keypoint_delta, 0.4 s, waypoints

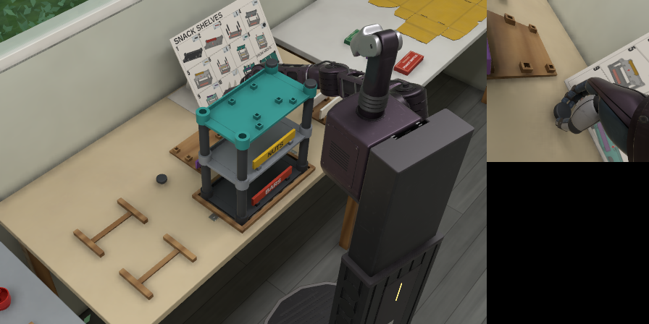R -31 1380 1592, -3 100 0, -99 -3 13, 26, tips 13 19 104, 20 58 106, 5 58 105, -8 34 53, -18 33 48. Base. Camera 1405, 0 71 70, 100 -1 0

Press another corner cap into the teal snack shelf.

R500491500486499502515499498t501515496i499491498m500492498r500500498l501501497 B500500500
